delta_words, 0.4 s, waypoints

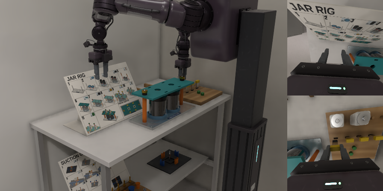R 239 542 1869, 0 100 0, 66 0 76, 31. L -202 410 1456, 0 100 0, 65 0 76, 42. Base. Camera 653, 0 33 94, 100 0 0

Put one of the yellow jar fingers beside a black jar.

R left 57 up 115 near 73 tipaway 0 close 13 L right 0 B500500500
